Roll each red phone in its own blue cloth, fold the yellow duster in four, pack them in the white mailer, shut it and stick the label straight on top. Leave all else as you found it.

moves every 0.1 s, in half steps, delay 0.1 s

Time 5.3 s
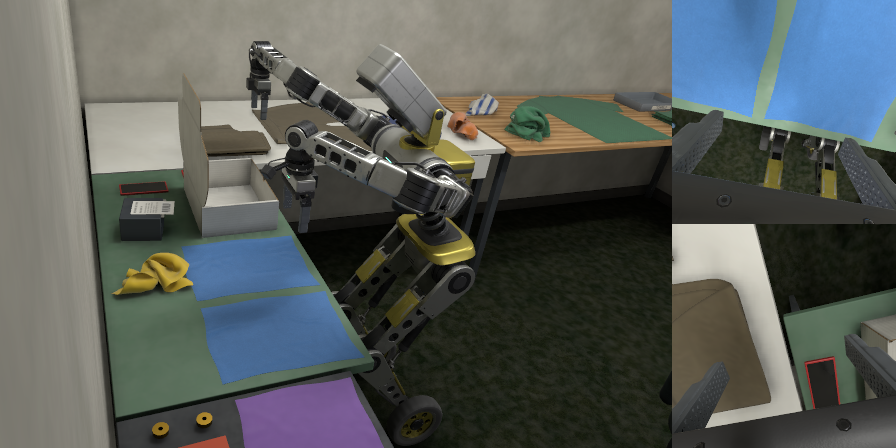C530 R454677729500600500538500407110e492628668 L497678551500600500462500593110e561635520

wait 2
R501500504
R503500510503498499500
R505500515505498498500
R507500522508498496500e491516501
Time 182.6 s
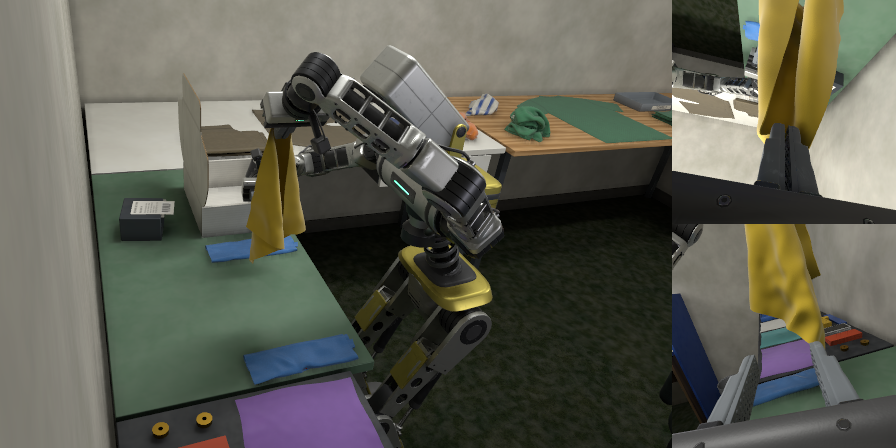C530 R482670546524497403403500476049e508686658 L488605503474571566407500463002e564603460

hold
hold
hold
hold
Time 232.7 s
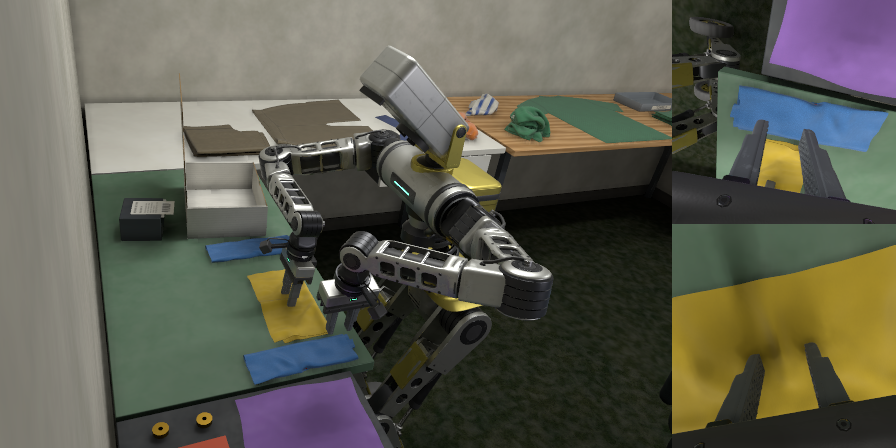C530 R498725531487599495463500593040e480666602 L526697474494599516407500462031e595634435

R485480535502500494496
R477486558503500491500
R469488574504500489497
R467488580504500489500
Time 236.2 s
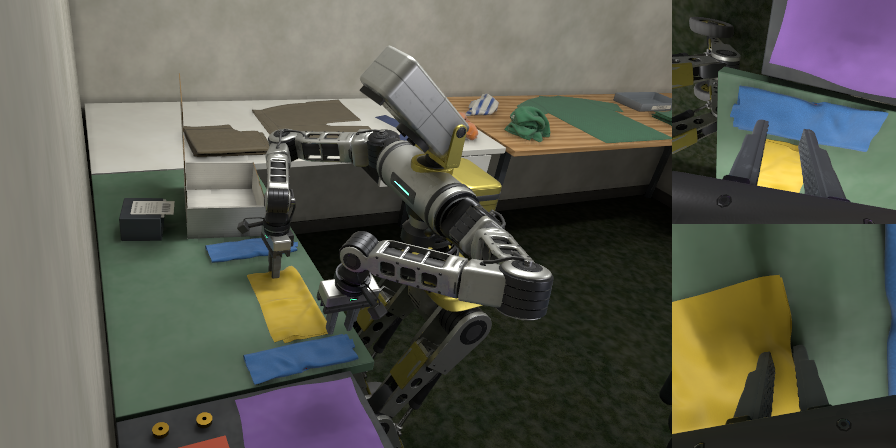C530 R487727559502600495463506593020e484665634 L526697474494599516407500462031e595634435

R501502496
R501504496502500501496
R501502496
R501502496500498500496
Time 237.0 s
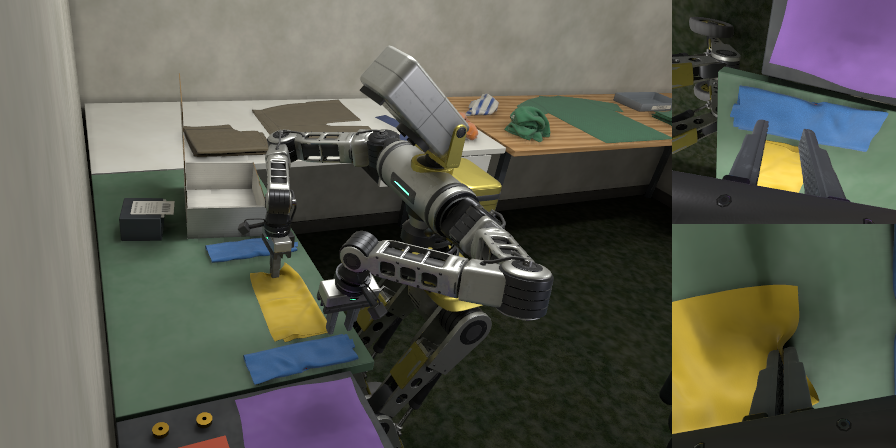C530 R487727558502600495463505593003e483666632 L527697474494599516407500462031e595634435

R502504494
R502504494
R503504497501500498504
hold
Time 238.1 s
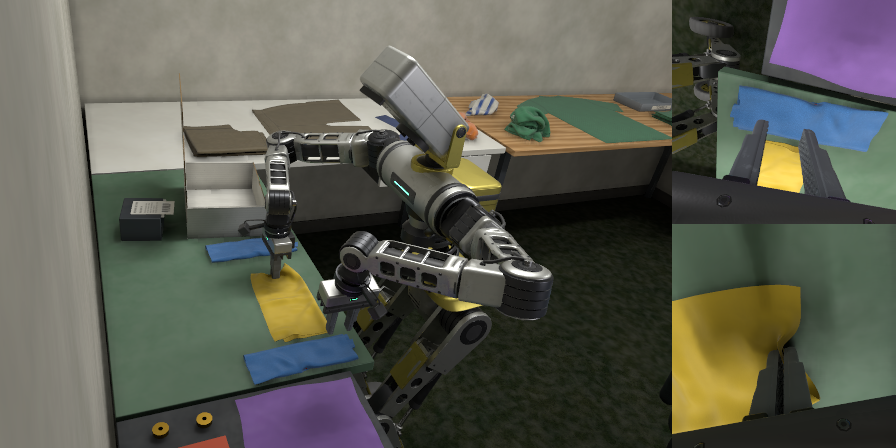C530 R488727556502600496463504593003e483666631 L526697474494599516407500462031e595634435

R504474495506500502500e493480485
R503472492
R504470489502500501500
R506466483 L500500500
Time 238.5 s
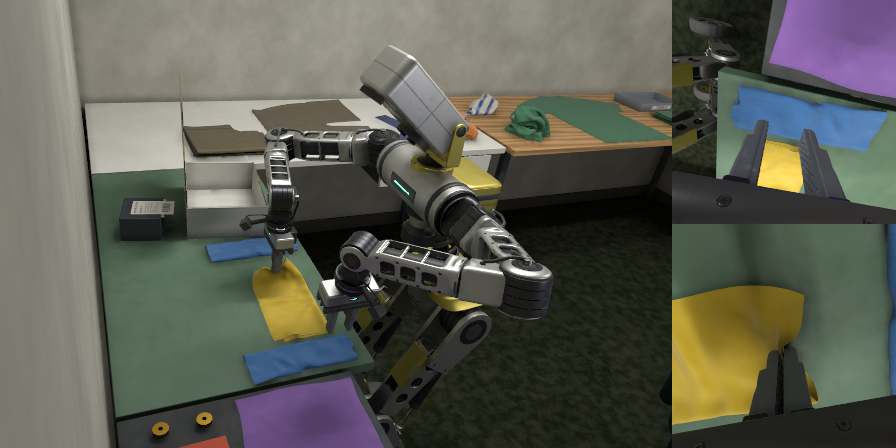C530 R488721555501600499463501593003e481662628 L526697474494599516407500462031e595634435

R509464482502500501500
R509466482
R505474485
R504482489
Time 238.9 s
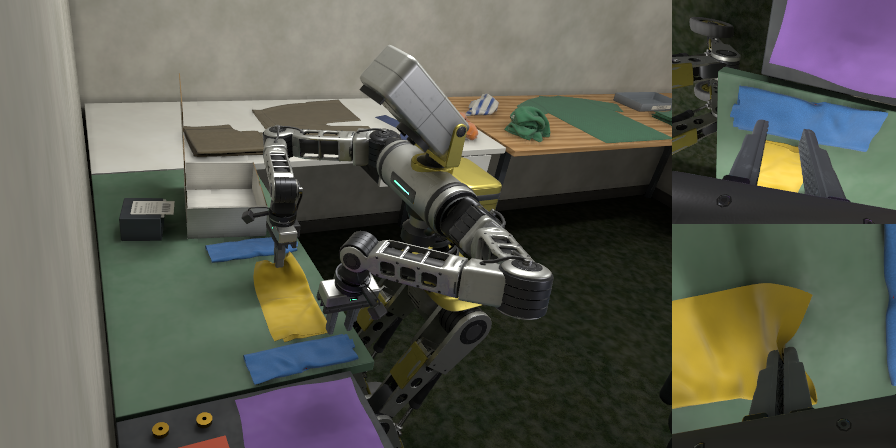C530 R490713552500600500463500593003e480659623 L526697474494599516407500462031e595634435

hold
R501498498
hold
hold
R501496496 L505498493
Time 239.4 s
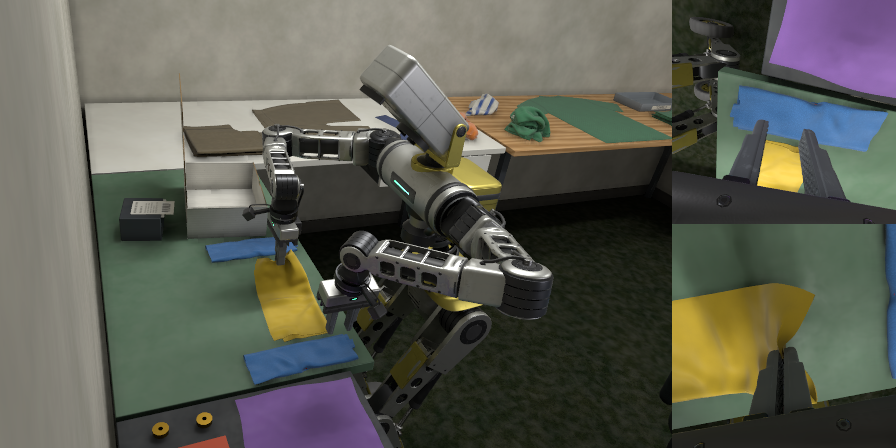C530 R490711550500600500463500593003e479658621 L526697474494599516407500462031e595634435

R503490491502498501500 L510498483
R509482482504498501500 L520494469
R511476474506500502500 L528492457
R513472469507500505500 L531490449
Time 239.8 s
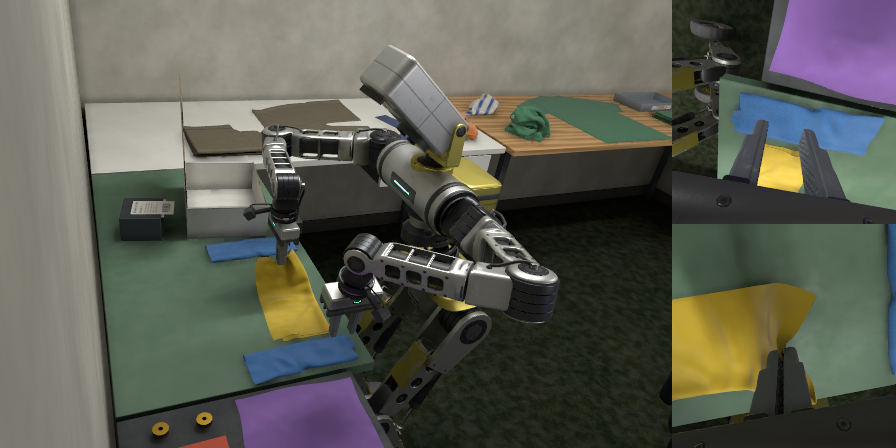C530 R491709548500600501462499593003e479657618 L529696471494598516407500462031e599636435

R514472467507500505500 L532490446
R514474467508500503500 L535490444
R513478464508500503500 L535490443
R516484461508500503500 L536490441
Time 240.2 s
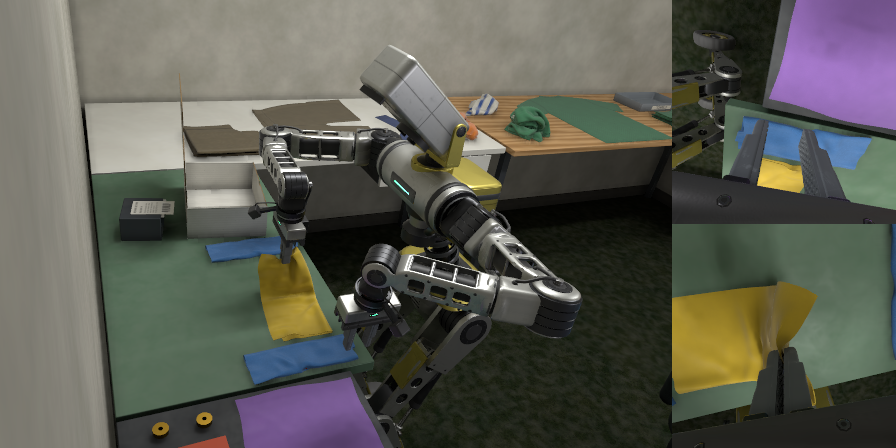C530 R494703541497600507462493592003e478653607 L536694459493598516407500462031e610642435

R517488459508500503500 L536488441
R517492459509500505500e512462443 L535490444
R516498461509500505500e515462440 L530490451
R516504461508500503500e518482445 L525492460
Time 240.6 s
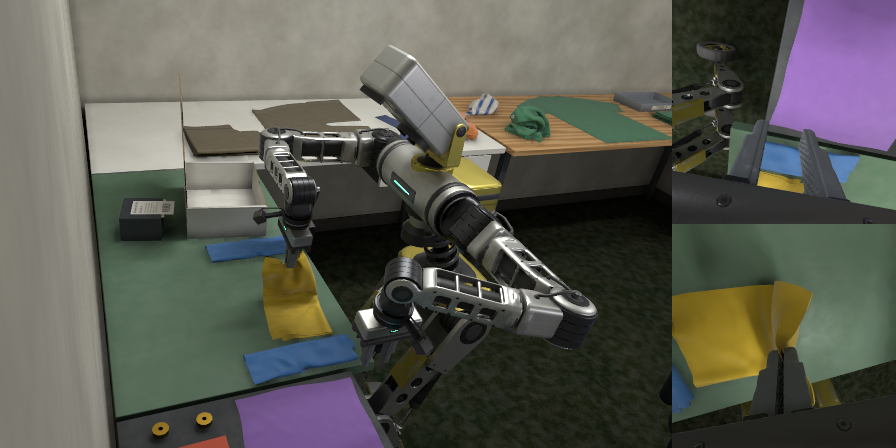C530 R498700532495599513463486592003e480648594 L544691446493598516407500462031e618648437

R516510461508500503500e518500445 L520494467e513514505
R516512461508500503500e520504443 L518494473
R519514460507500505500e524490445 L515494476e511500504
R515522463507500505500e527484448 L513500481
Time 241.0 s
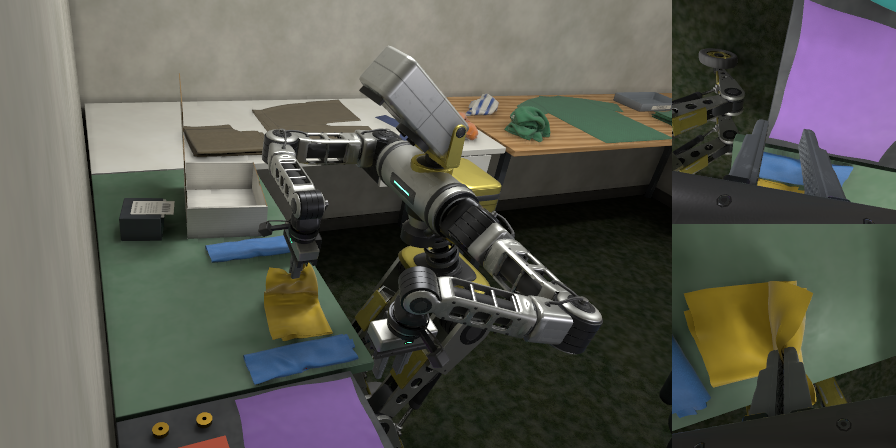C530 R501701523493598519463479591003e484646582 L548690439493598516407500462031e622651438

R513522464508500503500 L509500486
R514524467508500503500 L503496492
R513530469507500505500
R513532469505500504500
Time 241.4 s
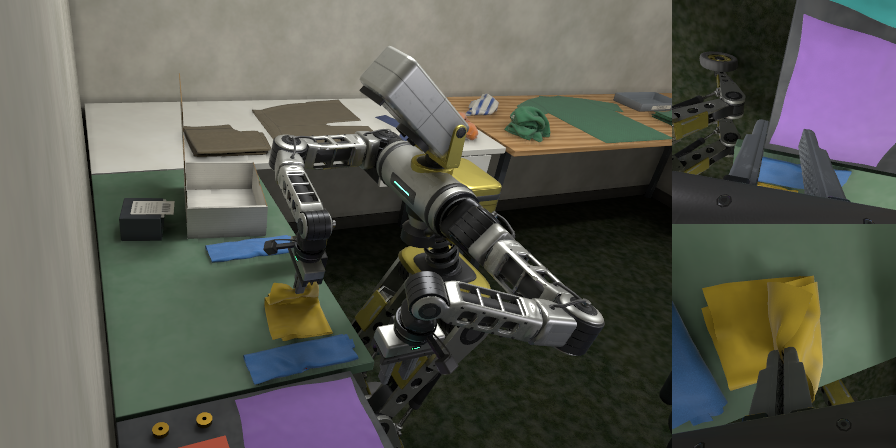C530 R504707516490596525464473589003e490646571 L550689436493598516407500462031e623652439

R513532471506500502500
R512532472508500503500
R511534474508500503500
R511536476505500504500
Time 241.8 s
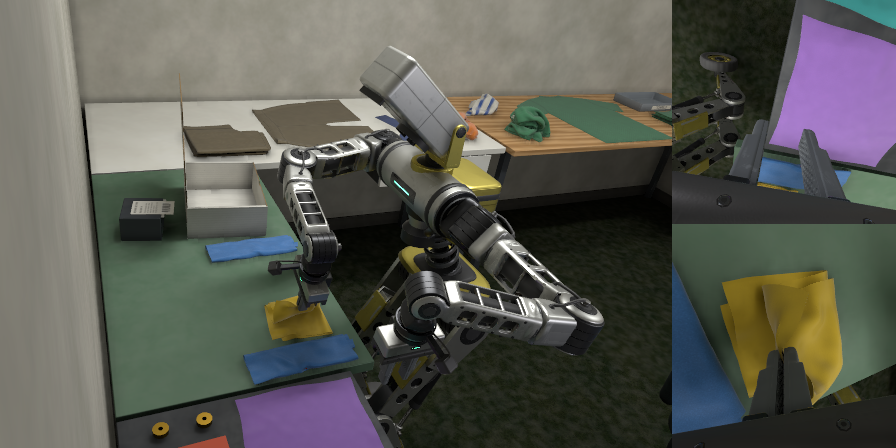C530 R507714509488595530465467588003e497650562 L550689435494598516407500462031e623652439

R507534479505500504500
R505524485
R503516491502500501500
R502508494
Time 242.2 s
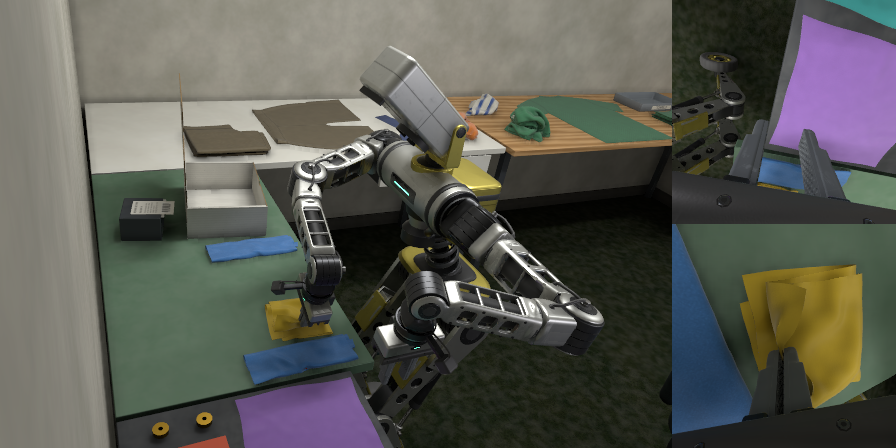C530 R509721505486593534465463586003e503654555 L550689435494598516407500462031e623652439

hold
hold
hold
R500502500500500500490
R501506498498500499510
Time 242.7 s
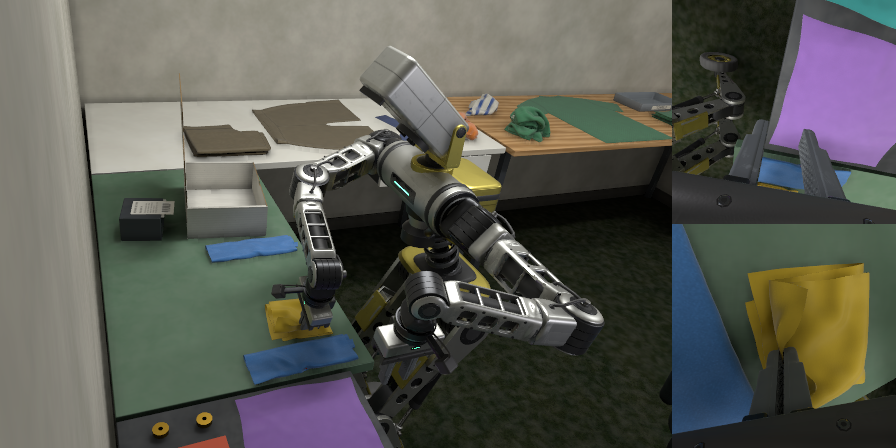C530 R509722504486593534465463586003e504655554 L550689435494598516407500462031e623652439

R502510494496500499504
R502510494494500498500
R501506496496500499497
R501502498498500499514
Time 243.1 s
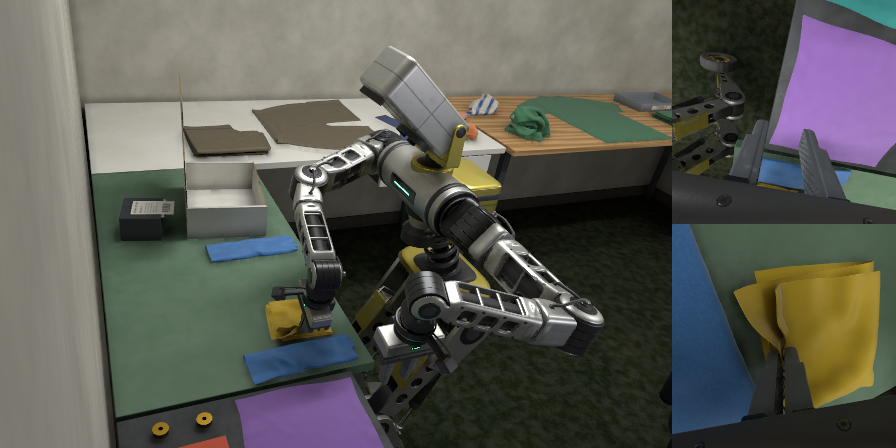C530 R509723503487594531465466587004e504656555 L550689435494598516407500462031e623652439

R503500497
R503500497498500499505
R502500494
R500498494496500499500
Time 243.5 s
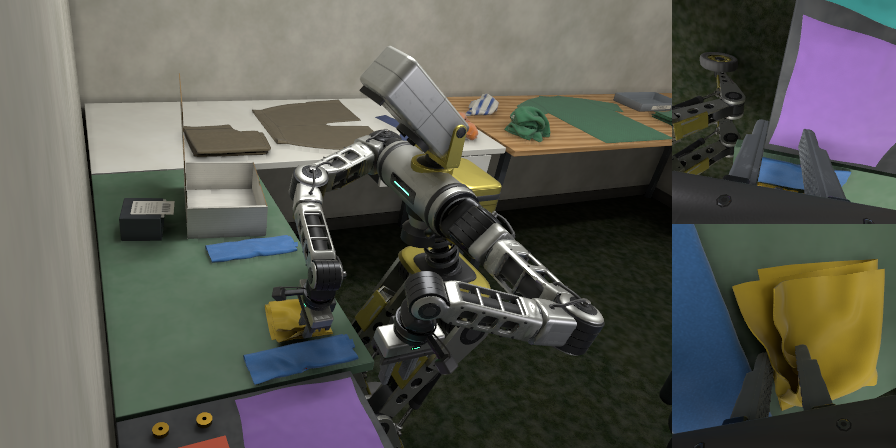C530 R510724502488594531465467588023e504656555 L550689435494598516407500462031e623652439

R505496487493498495500
R506494483489500494500
R509492480487500495500
R509492480487500495500
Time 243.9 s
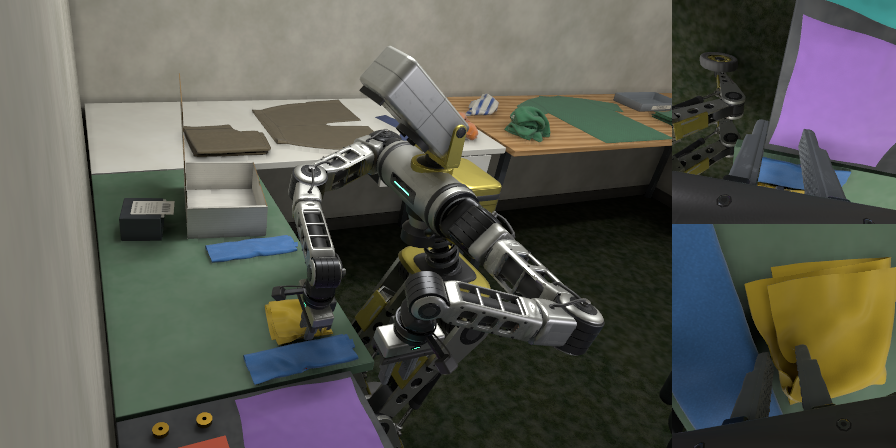C530 R511723499490596525464473589023e503656555 L550689435494598516407500462031e623652439

R510490478485500495500
R508488477485500495500
R507484481486500493500
R505480485486500493500
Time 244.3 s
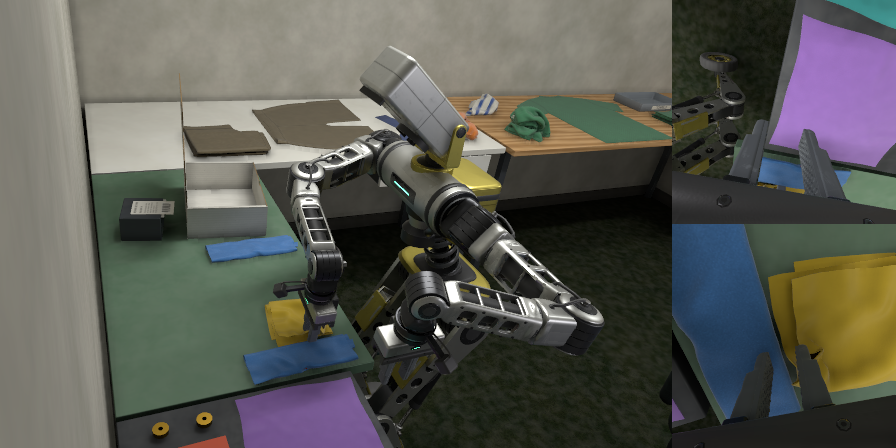C530 R513720495494599514463485592023e502655557 L550689435494598516407500462031e623652439

R500470500487500495500
R495458515489500496500
R489452526491500497500
R488452528491500495500
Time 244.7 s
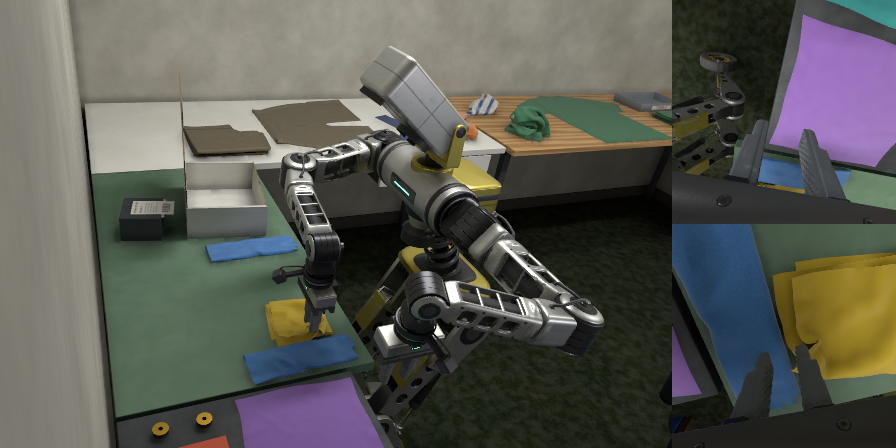C530 R512713496498600504462495592023e497652562 L550689435494598516407500462031e623652439

R491460524493500495500
R494472517
R497486508
R499496502500500500500
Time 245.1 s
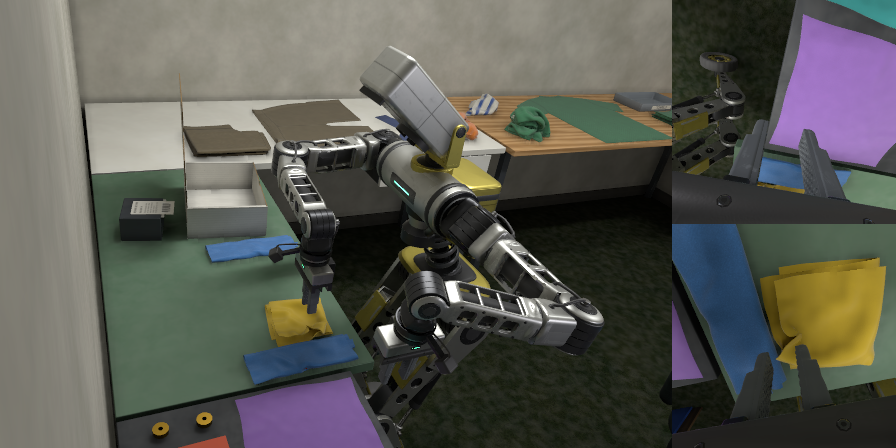C530 R511705500500600500462500593023e491648569 L550689435494598516407500462031e623652439

hold
hold
R499502502500492500500
R499506502500484500503
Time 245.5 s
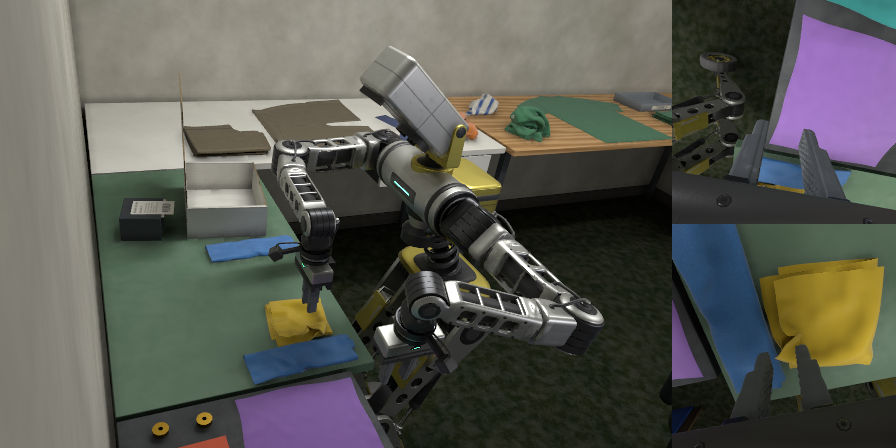C530 R511705500500600500462500592023e491647570 L550689435494598516407500462031e623652439

R500510500500476500500
R500510500501468498500
R502510501501464498500
R502510501498466499500
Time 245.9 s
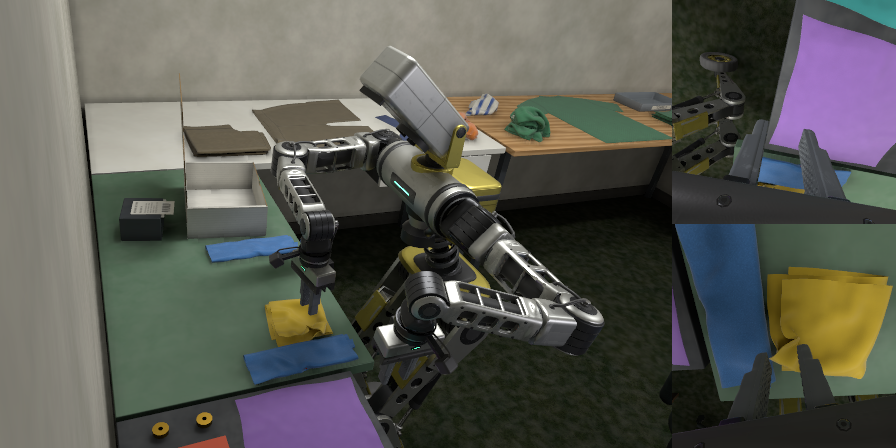C530 R511707500501600500444500583026e491648570 L550689435494598516407500462031e623652439

R502510501498466499500
R499510502500464500503
R499510502500464500500
R502510501501466498500
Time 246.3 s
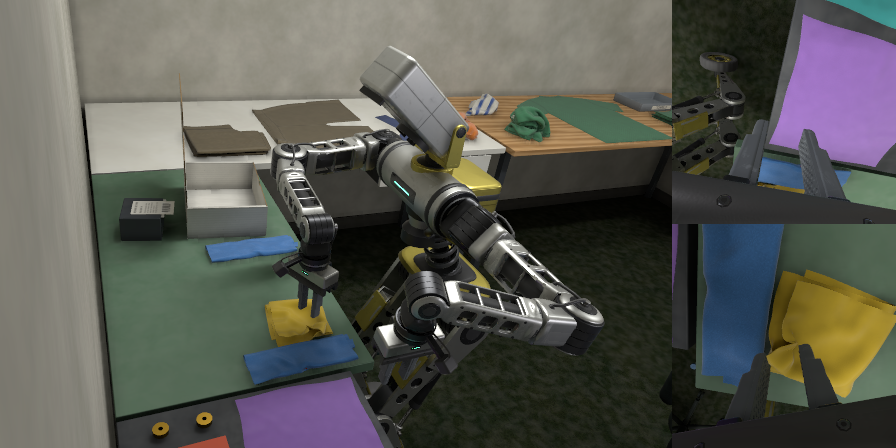C530 R511709501501600500424501565029e490650570 L550689435494598516407500462031e623652439

R502512501501466498500
R501512503498464499500
R499510502498464499500
R499510502500466500503
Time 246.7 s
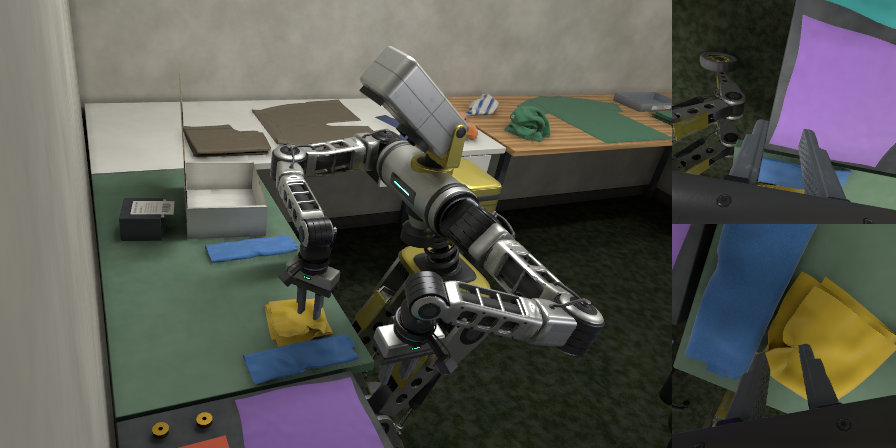C530 R511711501502600500409502542029e490651570 L550689435494598516407500462031e623652439

R502510501500466500500
R502510501501466498500
R502510501501466498500
R500512500498464499500
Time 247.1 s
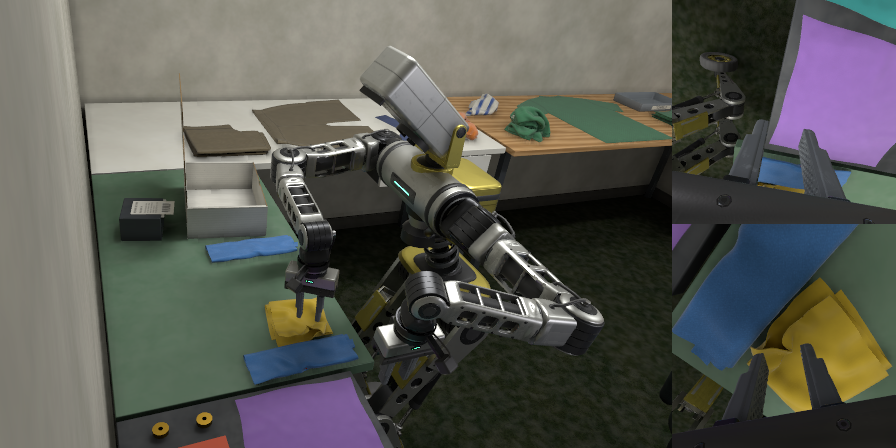C530 R511713501503600501401503517032e490653570 L550689435494598516407500462031e623652439

R500512500498464499500
R501510503500466500504
R501510503500466500500
R501510503501466498500
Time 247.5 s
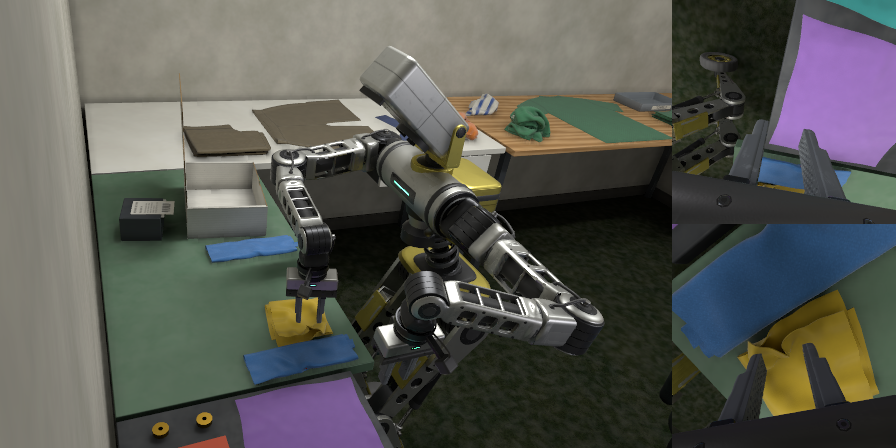C530 R511716502503600500400503493036e490654570 L550689435494598516407500462031e623652439

R499514502501472498500
R500518500500480500500
R500522500500488500500
R500524500
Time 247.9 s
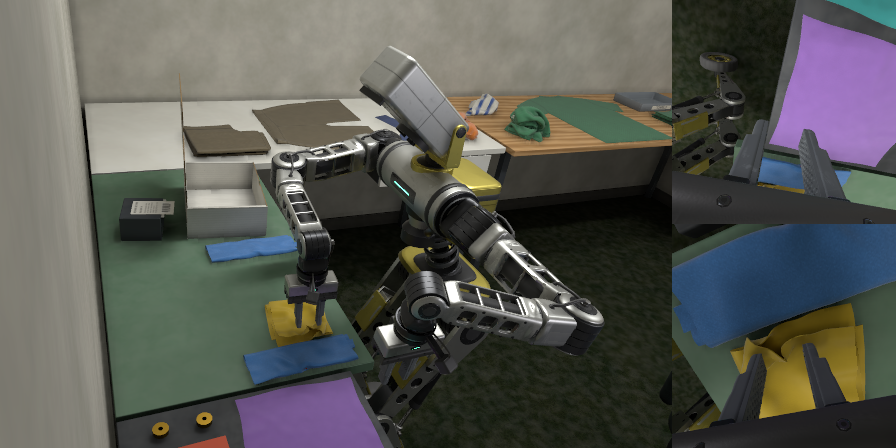C530 R512719502503600501404504471036e490656570 L550689435494598516407500462031e623652439

R500526500
R500526500
R500522500
R500514500
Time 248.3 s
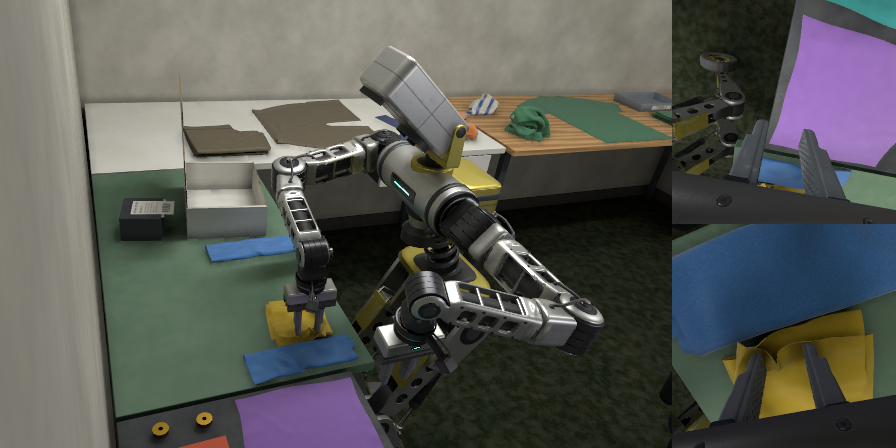C530 R511725502503600502405504470036e491659570 L550689435494598516407500462031e623652439

R500506500
R500504500500500500507
R504502501
R506502502499500502507
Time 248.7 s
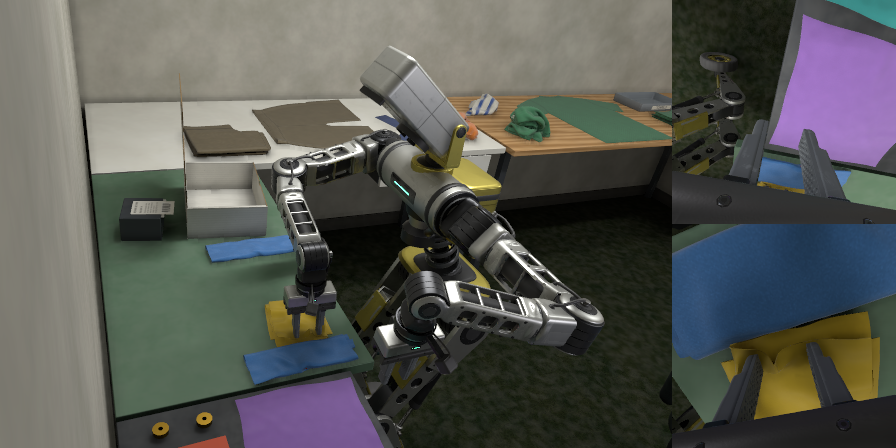C530 R512726502503600501405504470043e491659570 L550689435494598516407500462031e623652439

R508502503
R508502503499500502506
R508502503
R508502503500500500507
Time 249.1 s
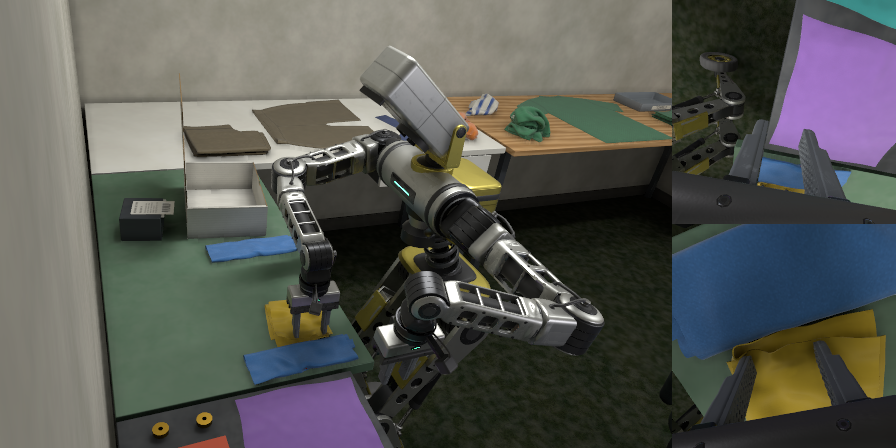C530 R513726502502600501405502470056e491659570 L550689435494598516407500462031e623652439

R508502503
R508502503500500500507
R508502503
R508502503500500500506
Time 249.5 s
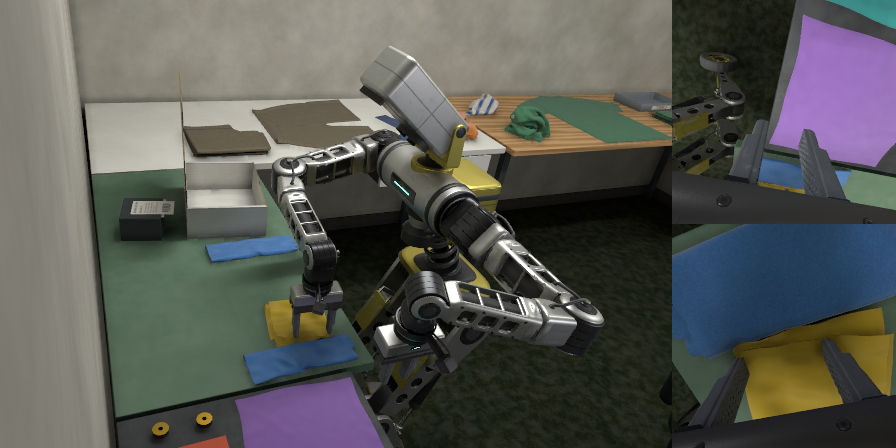C530 R515726503501600501404502470070e491659570 L550689435494598516407500462031e623652439

R508500503
R508500503500500500507
R508502503
R508502501
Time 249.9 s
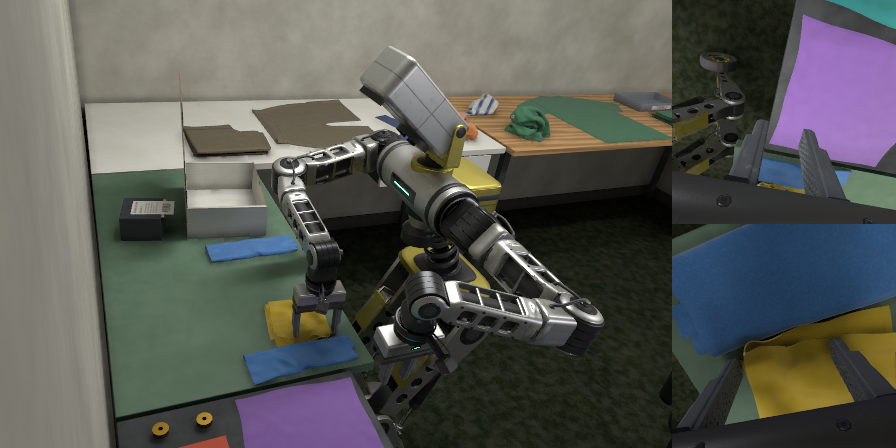C530 R516726503501600500404501470083e491659570 L550689435494598516407500462031e623652439

hold
R502500501
R502496501
R502488501
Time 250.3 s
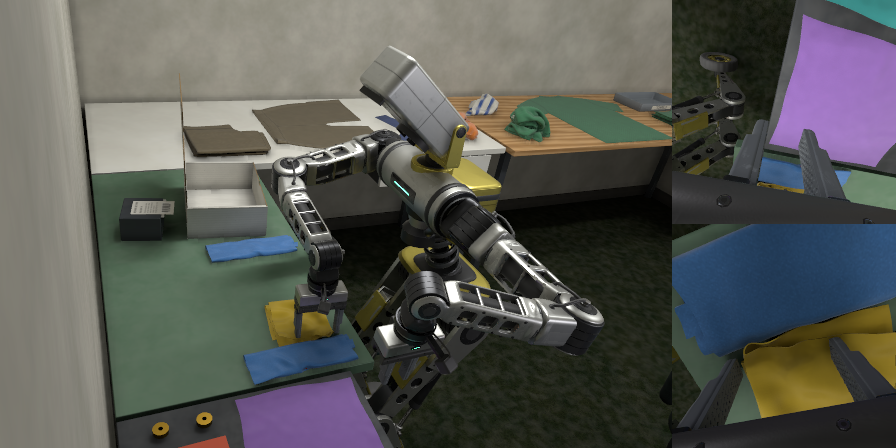C530 R517726503501600500404501470083e491659570 L550689435494598516407500462031e623652439

R500478500
R497470501
R497458503
R491448507
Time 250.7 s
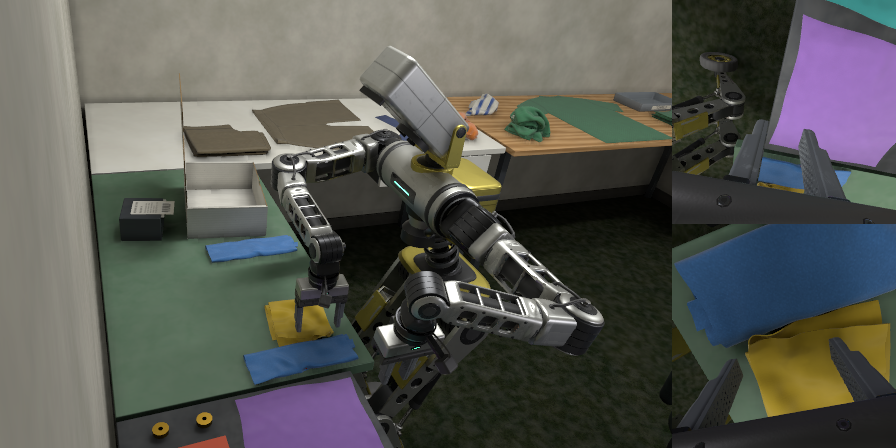C530 R517721504501600500404501470083e491657570 L550689435494598516407500462031e623652439

R483444513
R479444516
R481452517
R484464515
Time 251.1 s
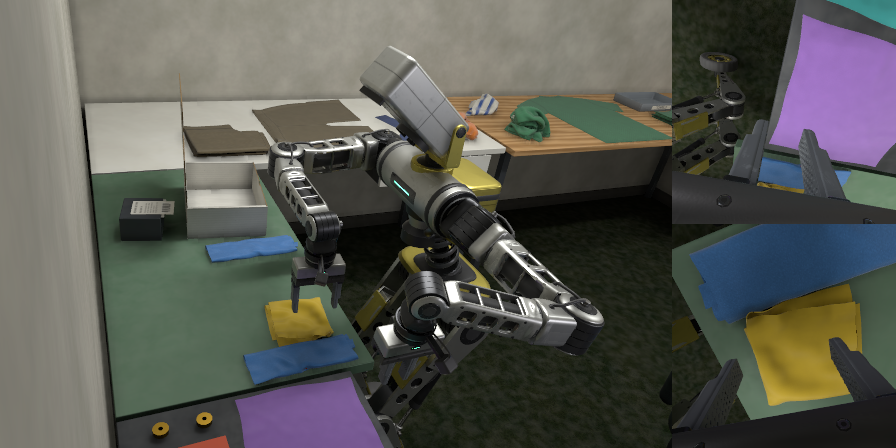C530 R513709507501600500404501471083e488651573 L550689435494598516407500462031e623652439

R490480509
hold
hold
hold
R498500506500504500500
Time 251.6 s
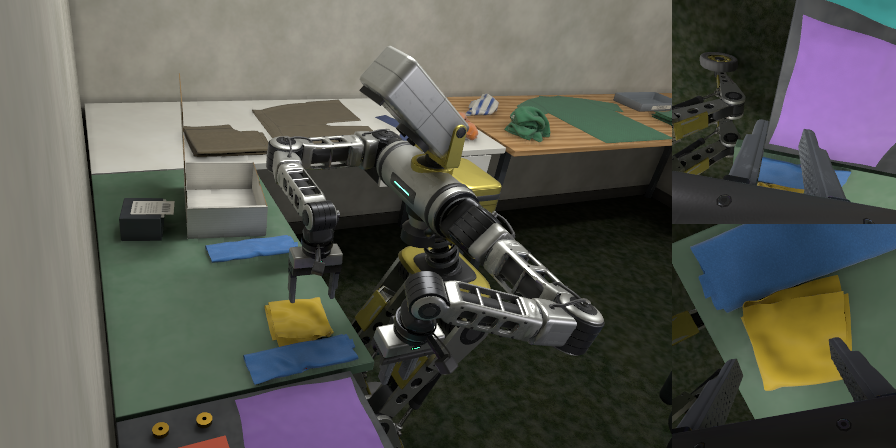C530 R512705508501600500404501470083e487648576 L550689435494598516407500462031e623652439

R493498513500510500496
R488494523500516500500
R482492534500524500495
R476492544500530500500
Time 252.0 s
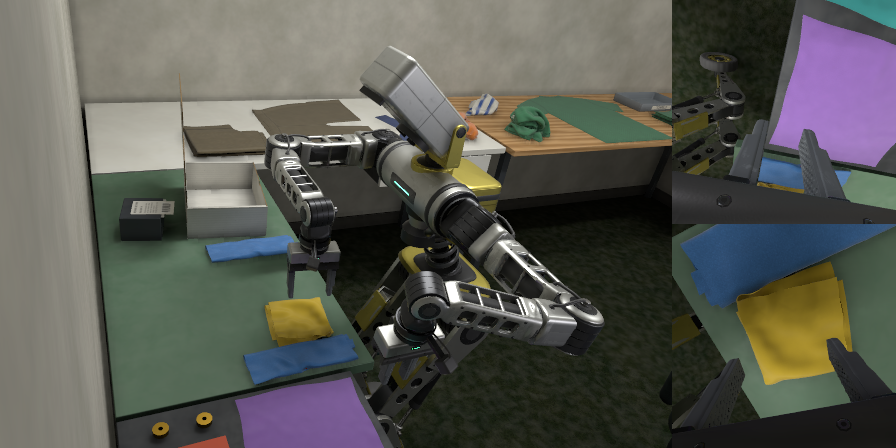C530 R510704512501600500402501479076e486648579 L550689435494598516407500462031e623652439

R474490550500534500497
R474488550500536500500
R474490550502536501497
R473490552502536501500
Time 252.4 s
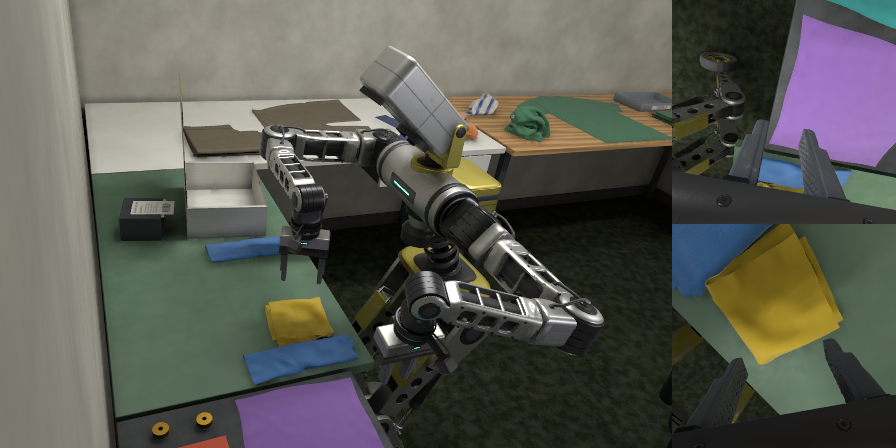C530 R504702523501600500400501505070e481646590 L550689435494598516407500462031e623652439

R473490552500534500497
R473490552500534500500
R473490552500536500497
R473488552502536501500
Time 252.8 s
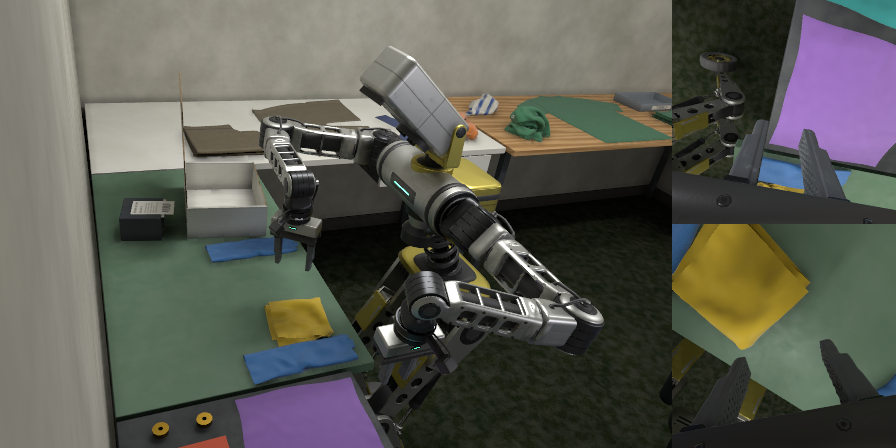C530 R498700534501600499405501532064e479645602 L550689435494598516407500462031e623652439

R473488552502536501497
R473490552501534498500
R473490552501534498496
R474490550502536501500
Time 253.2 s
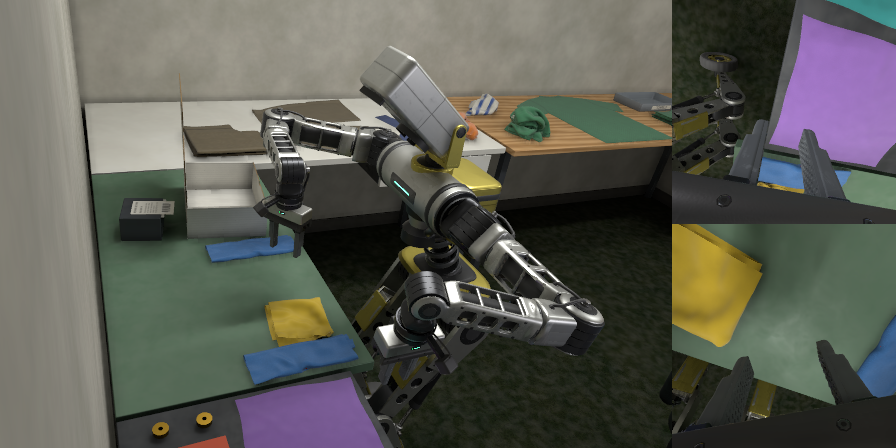C530 R493698544501600499415501553061e479644615 L550689435494598516407500462031e623652439

R474490550502536501497
R473490552500536500500
R473488552500536500497
R473488552502534501500
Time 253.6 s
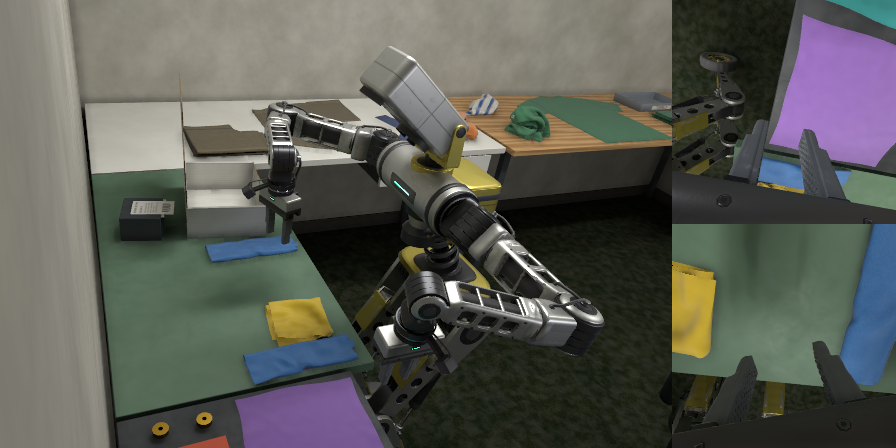C530 R487695557501600499436501577051e481643628 L550689435494598516407500462031e623652439

R473490552502534501497
R473490552500536500500
R473490552500534500500
R472492554502530501500
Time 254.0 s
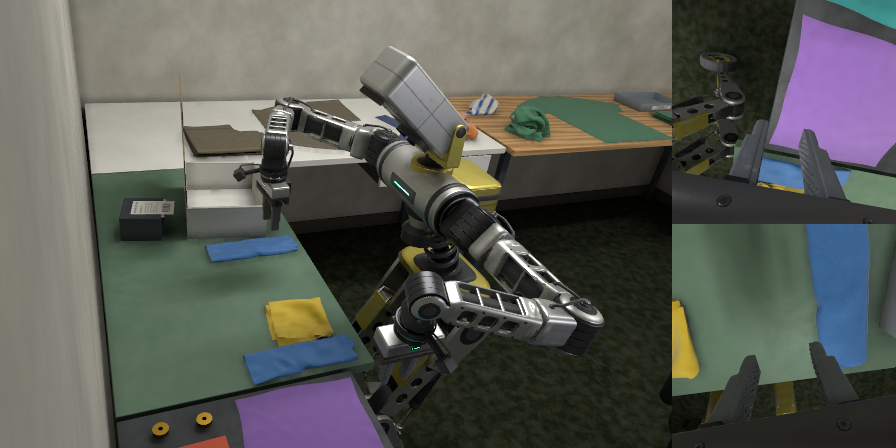C530 R481693568501600499458501591048e484643639 L550689435494598516407500462031e623652439

R470494555502526501497e524496547
R468498561500518500500e529498551
R466502564500510500500
R463504568
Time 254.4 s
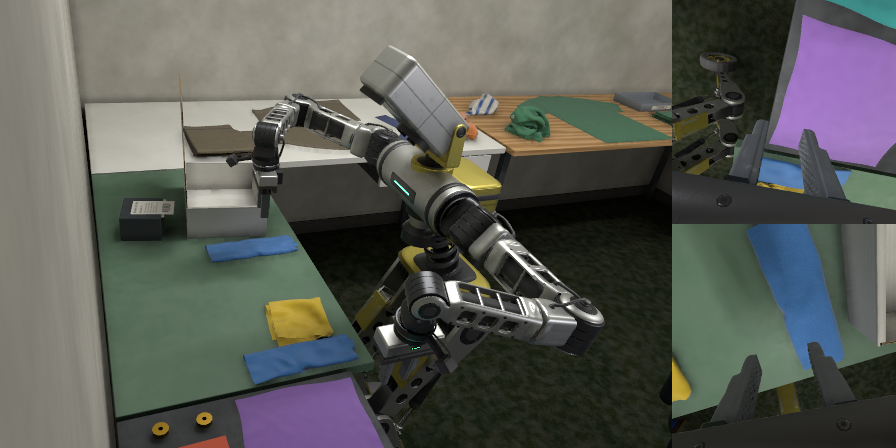C530 R474692581500600500474501597045e490643650 L550689435494598516407500462031e623652439

R461506569
R463508569
R466508566
R468512559
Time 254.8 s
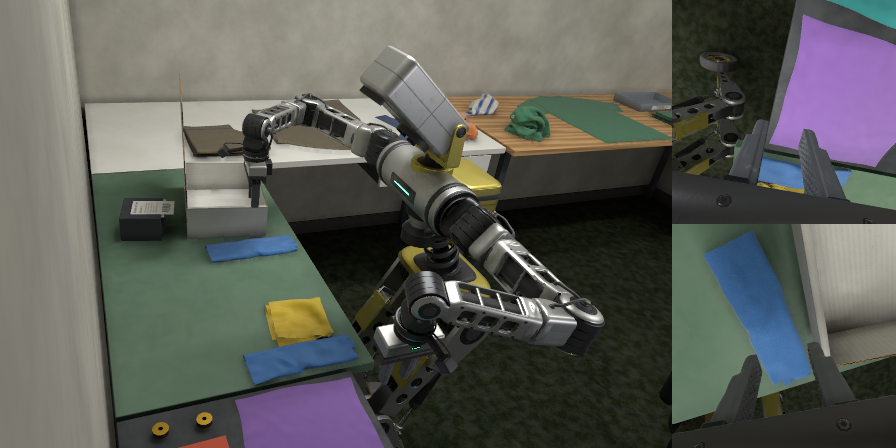C530 R466693596501600500475500597045e497645660 L550689435494598516407500462031e623652439

R472516549
R484512528
hold
R500500500
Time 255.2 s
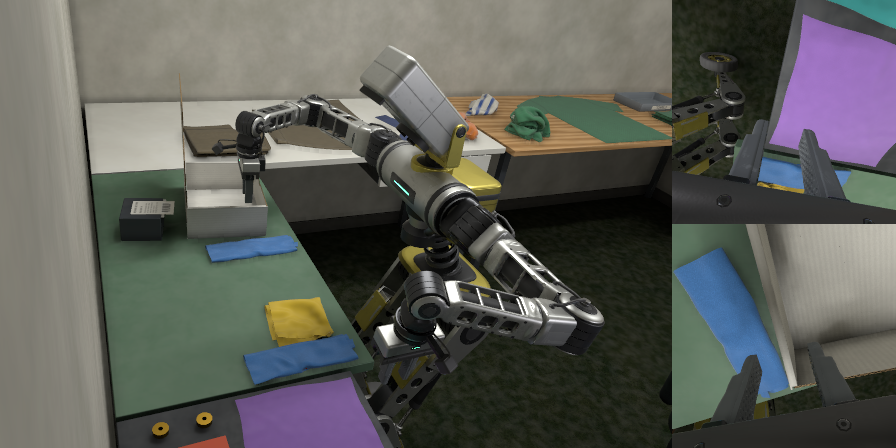C530 R462696605500600500475500597045e501647665 L550689436494598516407500462031e623652439

hold
R500502500500500500495
R500516500
R500532500500500500495
R500540500
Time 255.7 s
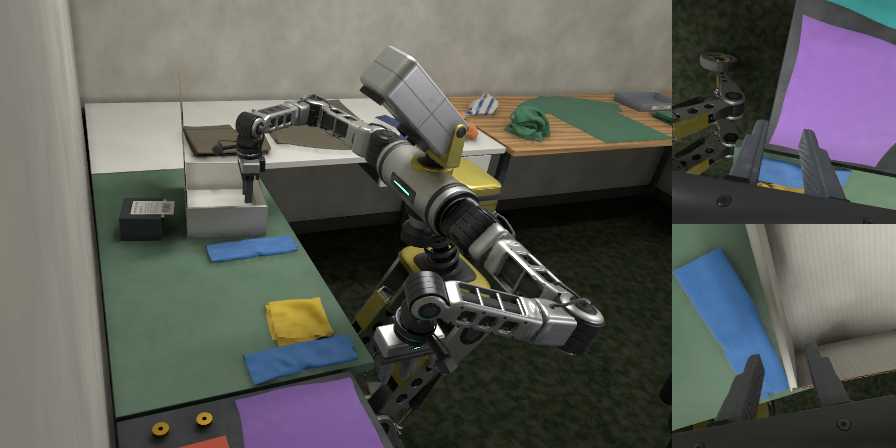C530 R462697605500600500475500597040e501648665 L550689435494598516407500462031e623652439

R500540500500500500495
R500540500
R500536500
R502522501
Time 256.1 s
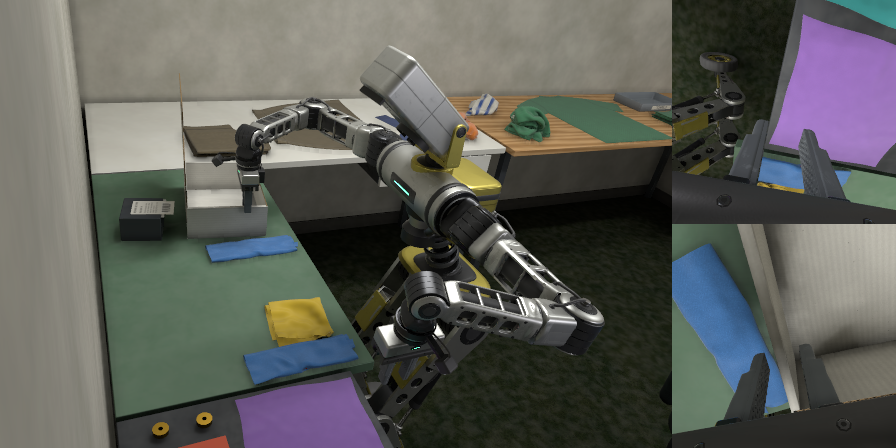C530 R462706605500600500475500597030e502650665 L550689435494598516407500462031e623652439

R500508500
hold
hold
R500498500500500500497
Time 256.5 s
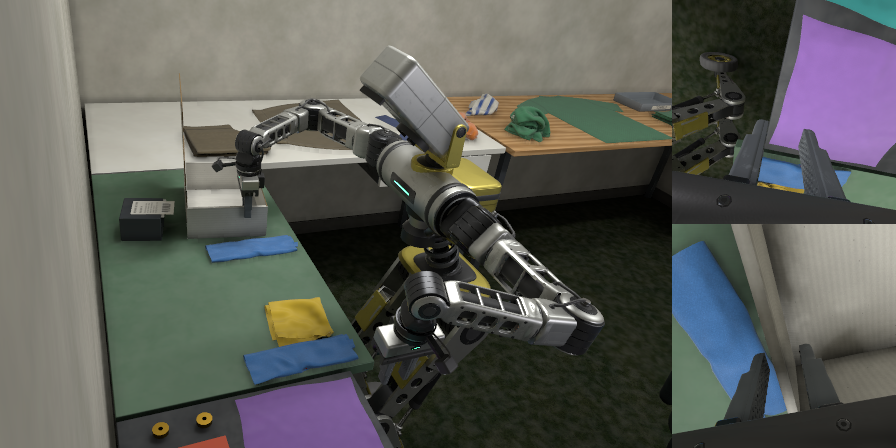C530 R462709605500600500475500597030e502650665 L550689435494598516407500462031e623652439

hold
R500500500500500500497
hold
R500500500500500500497
